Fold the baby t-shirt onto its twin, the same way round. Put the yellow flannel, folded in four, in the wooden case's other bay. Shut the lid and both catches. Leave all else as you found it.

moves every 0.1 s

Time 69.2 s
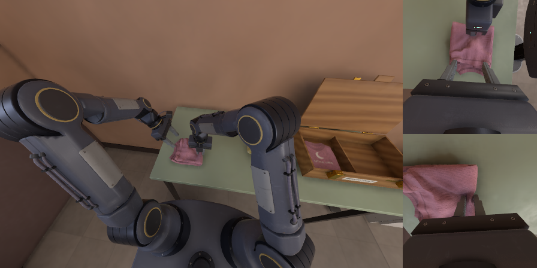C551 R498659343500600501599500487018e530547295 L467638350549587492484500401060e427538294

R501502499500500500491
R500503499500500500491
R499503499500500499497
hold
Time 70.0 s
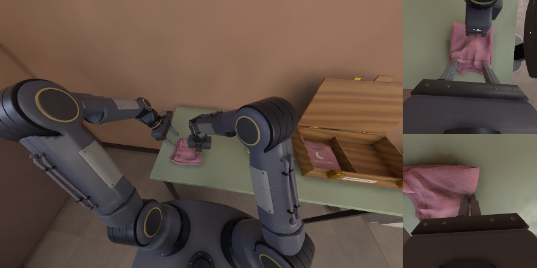C551 R497659343501600501599499487005e529547295 L467638350549587492484500401060e427538294

hold
R500502499
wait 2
R500498499
R499496499
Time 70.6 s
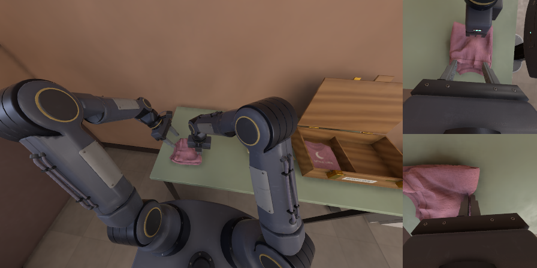C551 R497658343501600501599499487004e529547295 L467638350549587492484500401060e427538294

R499491499499500501500
R500486499
R500481499
R500478499500499500500
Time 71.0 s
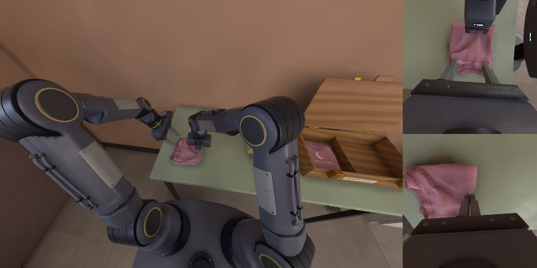C551 R496653343500600500599500487004e531545293 L467638350549587492484500401060e427538294

R501476499500498500500
R502474499500498500500
R503471499500498500500
R503469500500498500500
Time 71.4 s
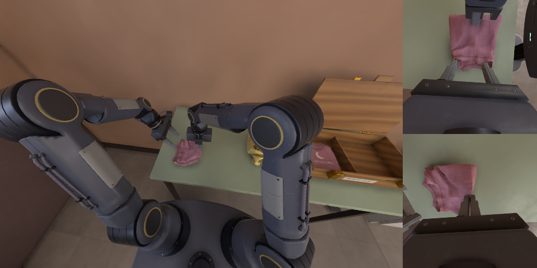C551 R497642343500600500599500490004e534542288 L467638350549587492484500401060e427538294

R504468500500497500500
R505469500500496500500
R506469500501493500500
R508471500502489499500
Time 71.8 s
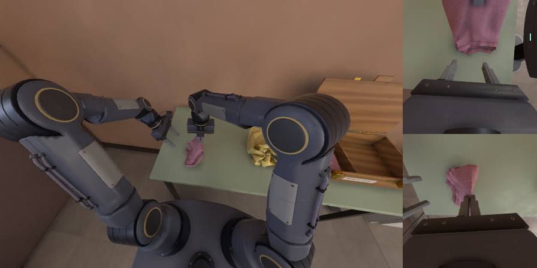C551 R498628344500600500600500496004e539538284 L467638350549587492484500401060e427538294

R512471501503488499500
R515470502503487499500
R518470502502487499500
R520472502502488499500
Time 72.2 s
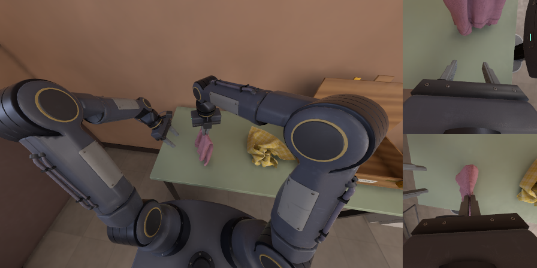C551 R504616345501600504599499516004e545535279 L467638350549587492484500401060e427538294

R522472503502488499500
R523472503502488499500
R520477503502490499500
R514484501502493499500
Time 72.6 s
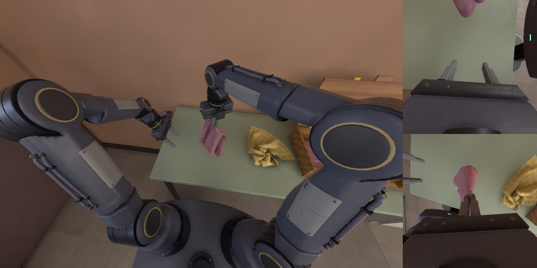C551 R513604346501600507595497532004e552533275 L467638350549587492484500401060e427538294

R508491500501496499500
hold
hold
hold
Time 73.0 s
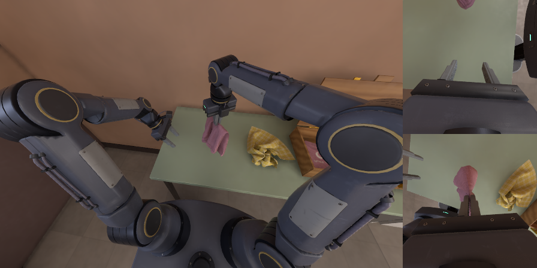C551 R515602346502600508593496535004e553533274 L467638350549587492484500401060e427538294

R501500499
hold
hold
hold
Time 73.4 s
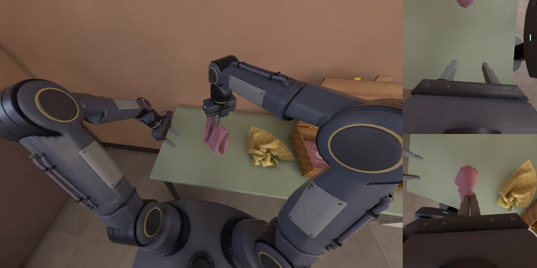C551 R515602346502600508594496535004e553533274 L467638350549587492484500401060e427538294

hold
hold
hold
hold
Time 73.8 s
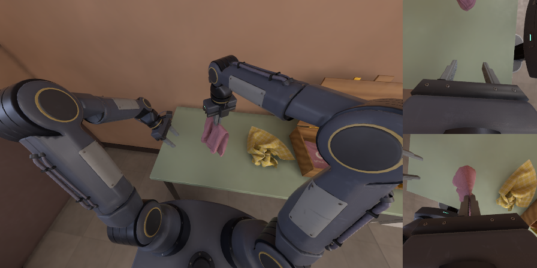C551 R515602346502600508594496535004e553533274 L467638350549587492484500401060e427538294

hold
hold
hold
hold
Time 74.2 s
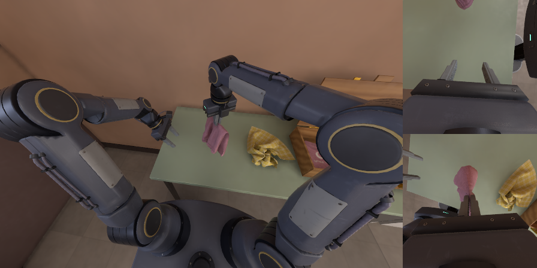C551 R515602346502600508594496535004e553533274 L467638350549587492484500401060e427538294

hold
hold
hold
hold
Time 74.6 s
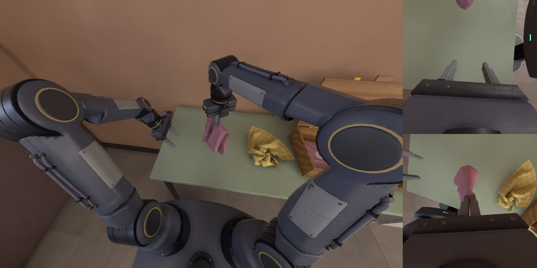C551 R515602346502600508594496535004e553533274 L467638350549587492484500401060e427538294

hold
hold
hold
hold
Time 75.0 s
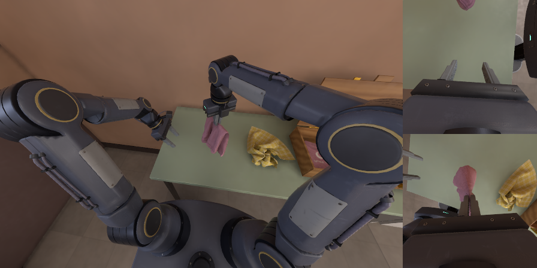C551 R515602346502600508594496535004e553533274 L467638350549587492484500401060e427538294

hold
hold
hold
hold
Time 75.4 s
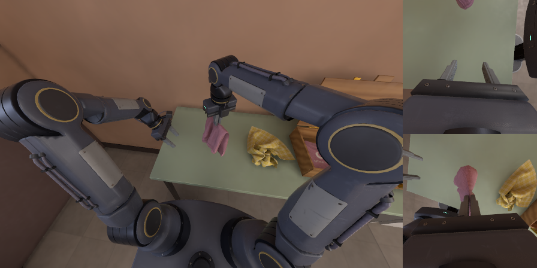C551 R515602346502600508594496535004e553533274 L467638350549587492484500401060e427538294

hold
hold
hold
hold
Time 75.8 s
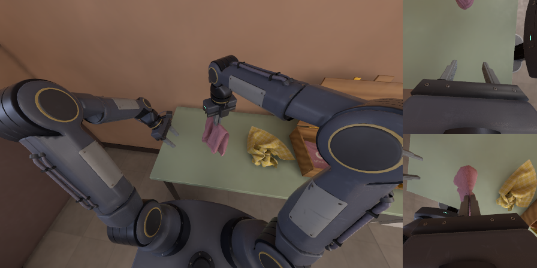C551 R515602346502600508594496535004e553533274 L467638350549587492484500401060e427538294

hold
R508497498500498500500
R518494498501495500500
R528491498502493499500
